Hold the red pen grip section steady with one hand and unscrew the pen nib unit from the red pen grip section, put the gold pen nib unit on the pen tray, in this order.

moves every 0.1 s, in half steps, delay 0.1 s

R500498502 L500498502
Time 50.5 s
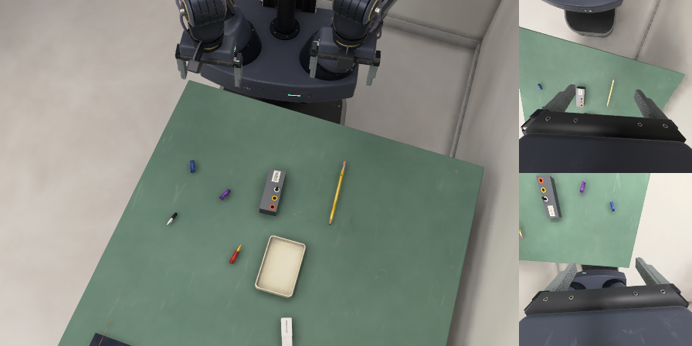C562 R471798466500600500401500517110e445762537 L541787459500600500599500483110e578760520

R500496502 L500496502
R500486502e500486498 L500486502e500486500
R500472502e500472500 L500472502e500472500
R500458502e500458500 L500458502e500460500
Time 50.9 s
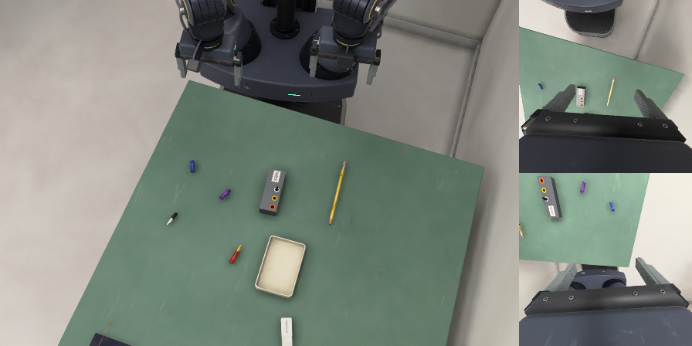C562 R471796466500600500401500517110e445759537 L541784459500600500598500483110e578758519

R500448502e502456498 L500448502e497458496
R500442502e501456496 L500442502e495456495
R500448502e502456498 L500446502e495456497
R500456502e500456500 L500454502e498456498
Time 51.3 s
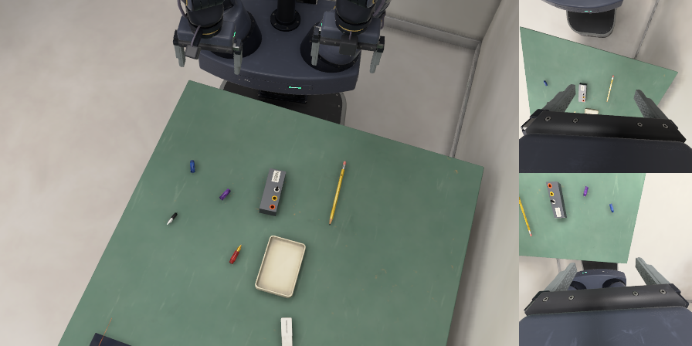C562 R471785466500600500401500517110e445750536 L541774459500600500599500483110e578749519

R500454502e500454500 L500456502e500454500
R501454504e500456500 L500456502e502456500
R499456504e500456500 L500456502e500456500
R500454502e500456500 L500452502e498456498
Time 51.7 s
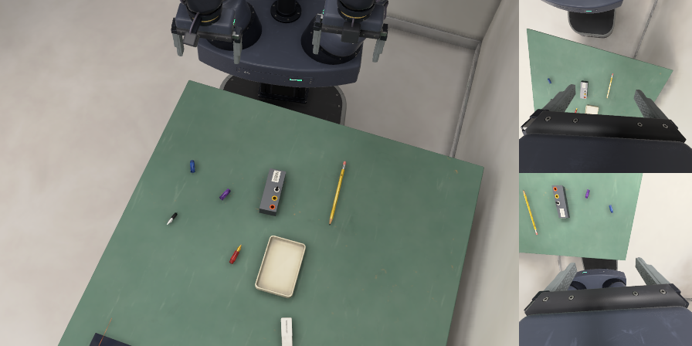C562 R471776466500600500401500517110e445741537 L541765459500600500599500483110e578740519

R500456502e500458498 L499456504e500456500
R500456502e500458498 L500458502e500458500
R500456502e500456500 L500456502e500456500
R500456502e500456500 L500456502e500456500
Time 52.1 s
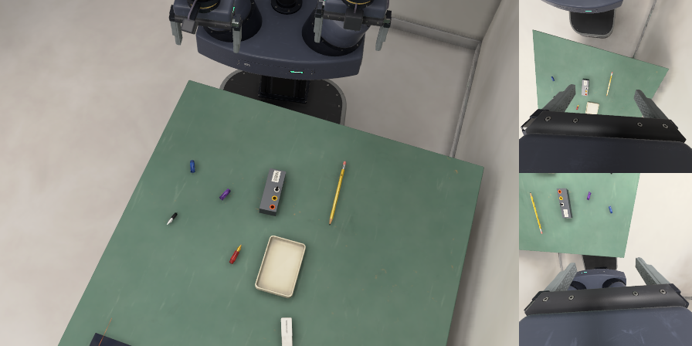C562 R471767466500600500401500517110e445732536 L541756459500600500599500483110e578731519

R500460502e498456500 L501460504e502456502
R498470502e496458503 L500470502e505458503
R500486502 L500486502
hold
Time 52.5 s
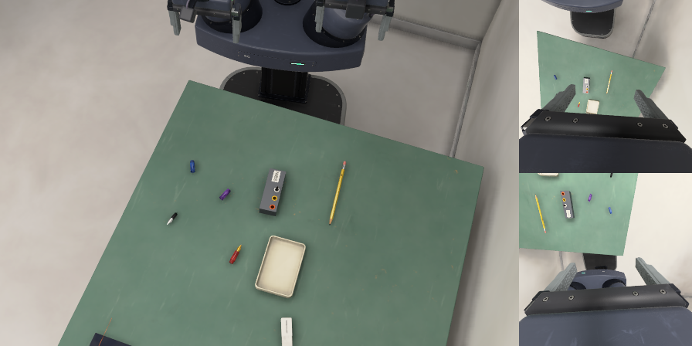C562 R471761466500600500401500517110e445724537 L541750459500600500599500483110e578723519

hold
hold
hold
R501506494 L496508499499506504500
R503516481498496500500 L489522494498514510486
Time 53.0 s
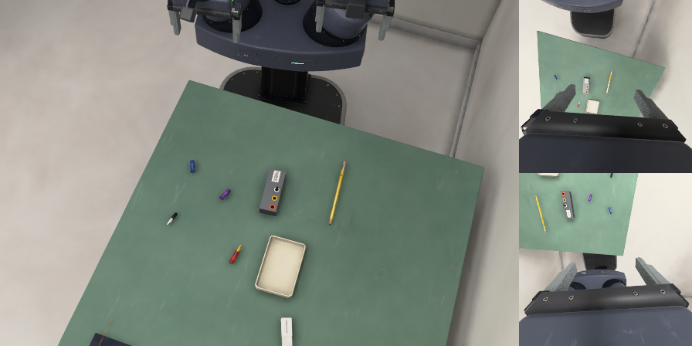C562 R471761466500600500401500517110e445725536 L541750459500600500598500483110e578723520

R507534463498490500500 L483542482495526519500
R509546448496480503497 L478556471491536524463
R510558432494460503500 L472574462486544530500
R511562424491442505500 L468584458483548535460
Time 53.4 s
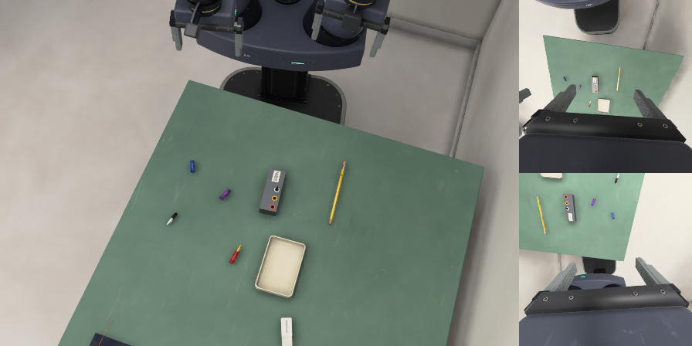C562 R472769457499600498400499507110e446727529 L537760454486599498592512463093e582724521

R511560426491430507491 L467588456479552537467
R509552436489428510483 L467586456475552536478
R507548440489426510500 L467586456471548535500
R508548442490424512491 L465588457469548535500
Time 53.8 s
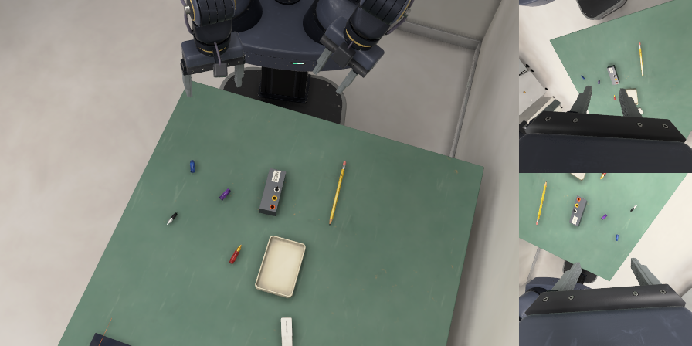C562 R474781442496600491409493460090e448732519 L530778444460591493568525431050e586725520

R508548442492424513500 L465586455465546534500
R507548440492424515491 L467586452461544534500
R507546440492426517500 L469586454458542532500
R508546442492428517490 L470582458458538530500
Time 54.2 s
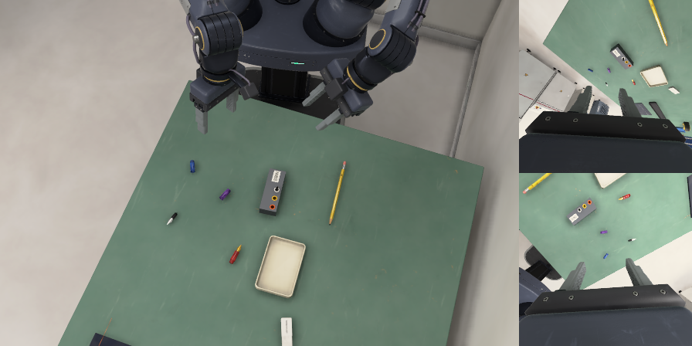C562 R476791430493598483444483419072e449737511 L523796435437577489537517409050e589730510

R508546444495426519500 L472572464461532526500
R508548442495424521491 L477562467465526523500
R508546442495428523500 L485542478474518518500
R508546442495428523491 L490526487481510511500
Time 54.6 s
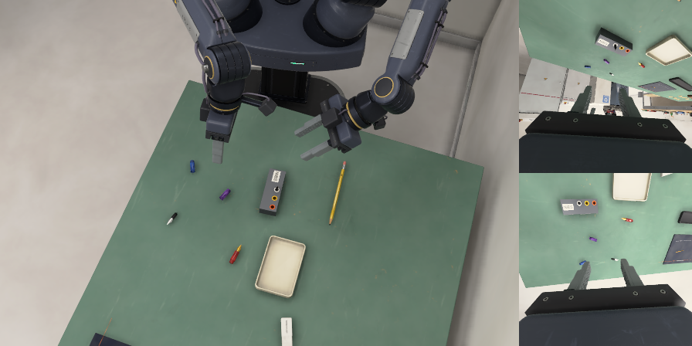C562 R477801417490597476494475403053e451744502 L518810427422561487515497401050e595739497

R508546442496426525500 L493510495489504506500
R505546441496428527494
R506546443496430529500
R507550438498430529500
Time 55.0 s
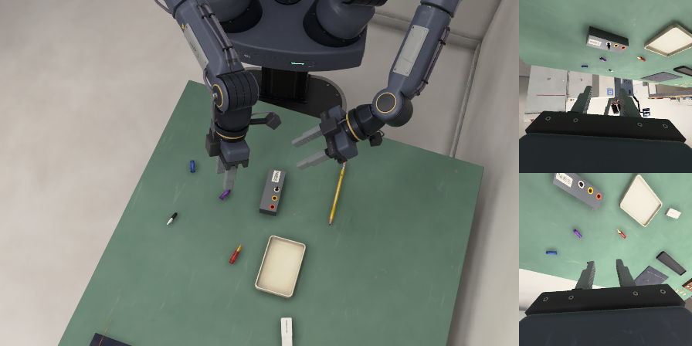C562 R479811405487594468546477414038e454753494 L517813426419557485512491401050e596741496

R508554434498432529500
R509562426498438529500
R511572424498450525500
R512576428498468516497
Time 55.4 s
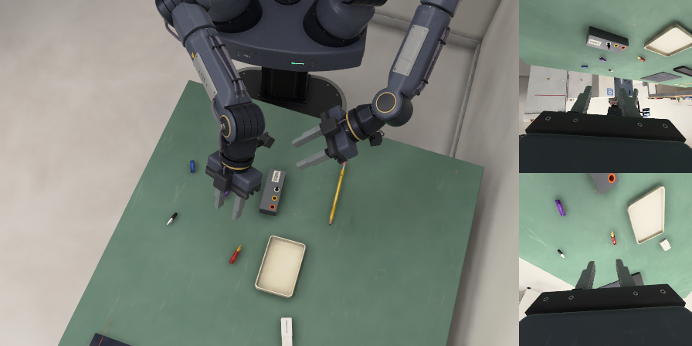C562 R481823390485591461583490444038e461767485 L517813426419557485512491401050e596741496

R508574446499484508497
R506568469498494502497
R502552488498500500497
R500534498
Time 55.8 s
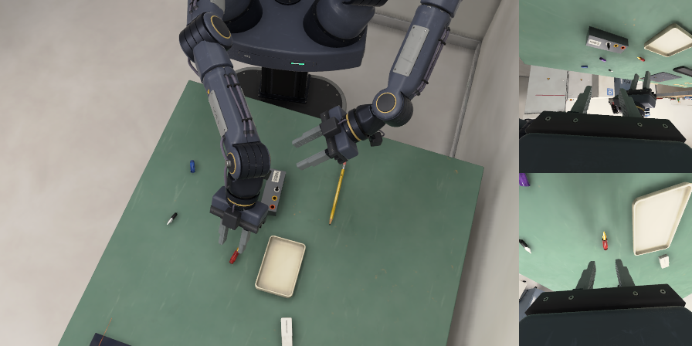C562 R482838380484590460589495454035e469783479 L517813426419557485512491401050e596741496

R498516502
L498500502
hold
hold
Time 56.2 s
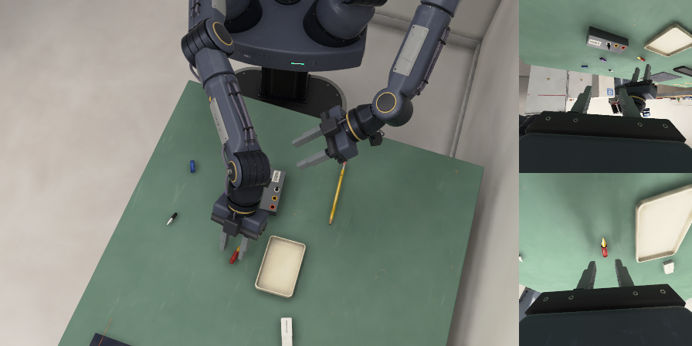C562 R482842380484590459588495453035e469784479 L517813426419557485512491401050e596741496

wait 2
R499496504 L499498504
R497496507 L497496505
hold
L496498503500502500500
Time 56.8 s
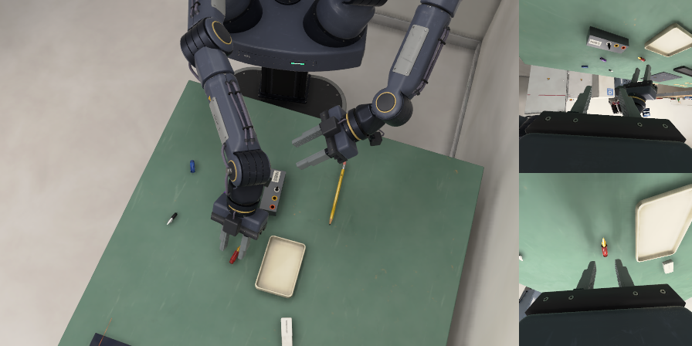C562 R482841381484590459588495453035e468783479 L517812426419557485512491401050e596741496

hold
hold
R500502502
R500508502500500500496
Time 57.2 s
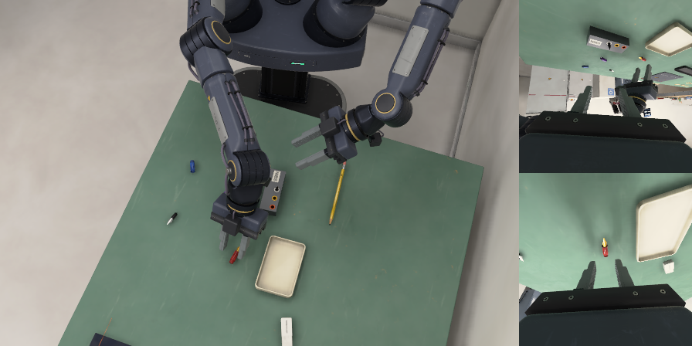C562 R482841380484590459588495453035e468783479 L517813426419557486511491401050e596741496

R498518500
R498526498500500500487
R498528498
R498526500498500500493
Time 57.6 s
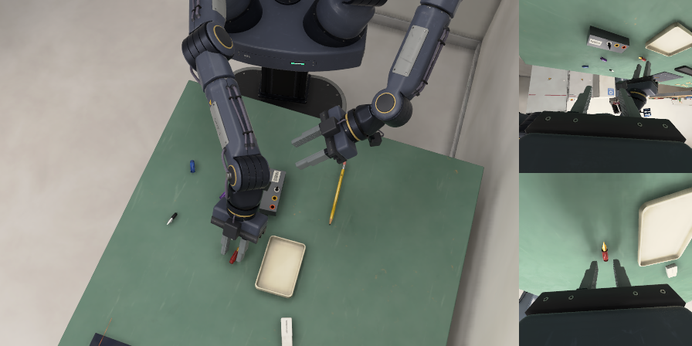C562 R482846380484590460588495453022e470787479 L517813426419557486511491401050e596741496

R498520502
R499512504
hold
hold
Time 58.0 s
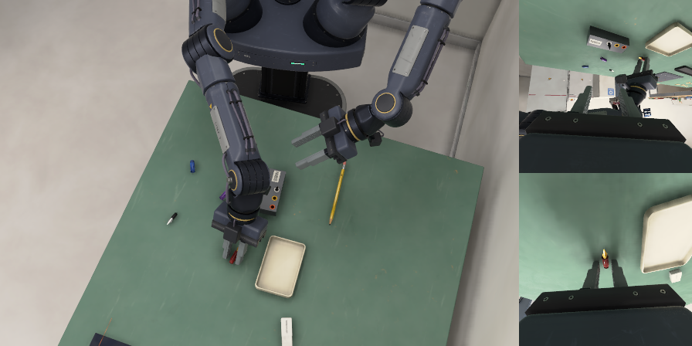C562 R482850380483590459588495453021e469787478 L517813426419557486511491401050e596741496

R498498502
R498498502500498500479
hold
hold
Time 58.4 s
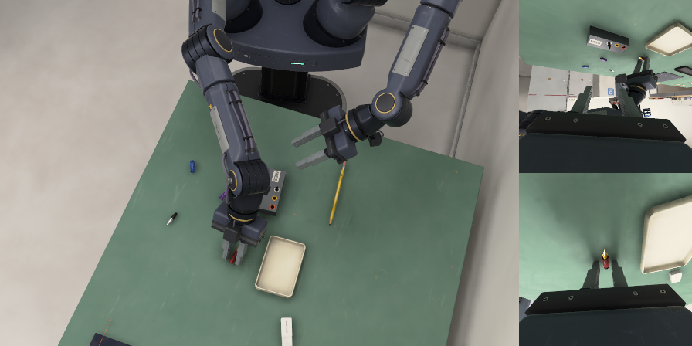C562 R482850379484590459589495454021e469788478 L517813426419557486511491401050e596741496

hold
hold
hold
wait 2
R499486504 L496498503492506497500
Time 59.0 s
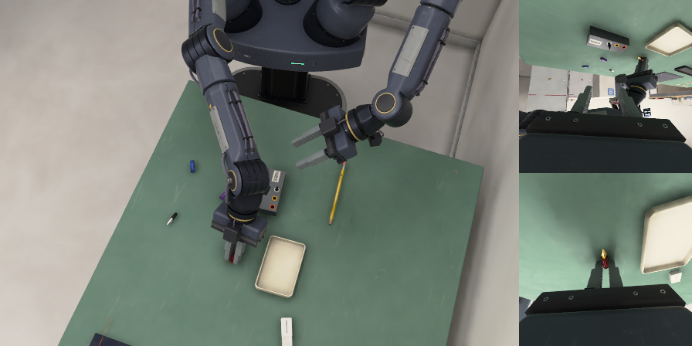C562 R482850379484590459589495454011e469788478 L517813426419557486511491401050e596741496

R499468506500502498500 L494498503479514495492
R502446512499506496500 L490500501465524493500
R505432521499512490500 L486502500450534491478
R510430541496528476500e450428519 L482502499438544489500
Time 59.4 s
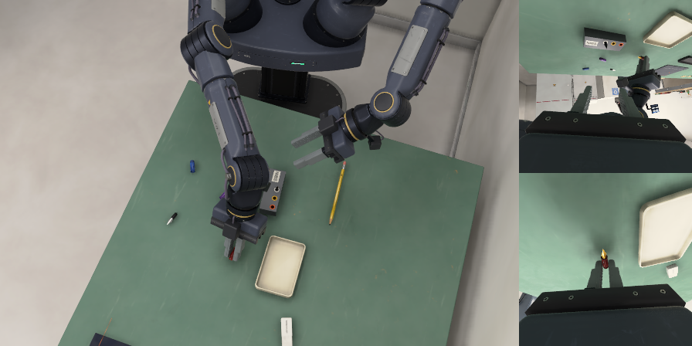C562 R482842380484590459587493452011e467781480 L516813426419557486499474403046e597742495

R513440563496544462500 L480502499428552488482
R517456574498554456500 L480502499425554487500
R520468578499558452500 L480504499421556485500
R522478578501558451500 L480502499423554485500
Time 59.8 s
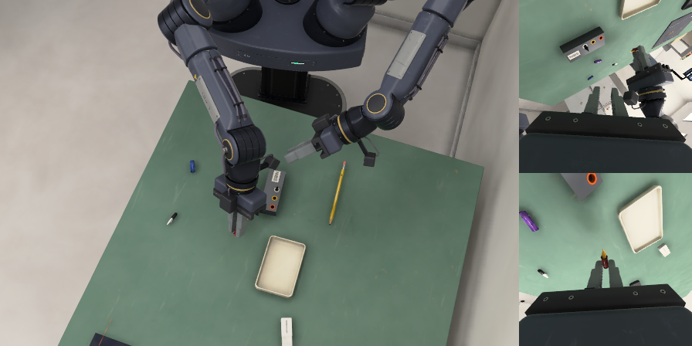C562 R486831393495591460563472428011e453763488 L512814425419557486464433435021e600747491

R520480578503560451500 L480504499425554487500e527544478
R520480580507560452500 L480502499423554487500e540564472
R520480578509556454500 L482504499426552489500e544574469
R521480576509546462500 L484500498434546490500e536572472
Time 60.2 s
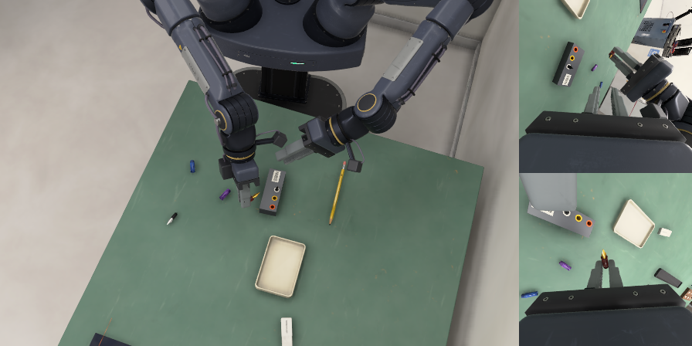C562 R490827408509591460517459410011e445751498 L508815424419557487443418496021e607758486

R517482572508536471500 L486500498444538490500e528572474
R512486557506522483500 L490500499458528492500e523564478
R507490535503508493500 L494500501475516496500e514546484
R503494520502502498500 L496500501488508498500
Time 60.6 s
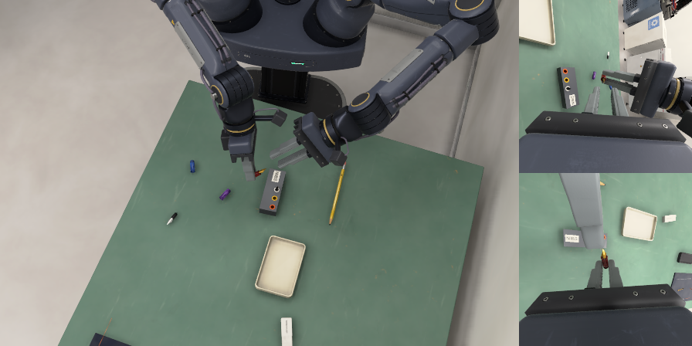C562 R493824420517591461490462408011e442744505 L505815424419557486442428539021e612770482

hold
R498498502
hold
hold
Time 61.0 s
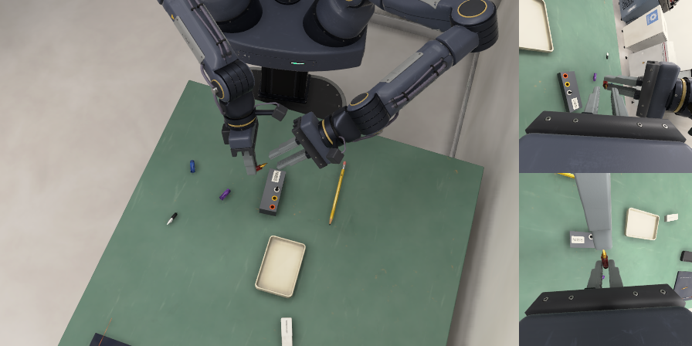C562 R494824422517591462490463408011e441744505 L505815424419557486443430542021e612771482

hold
hold
R500498500
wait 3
L494502503e499512494
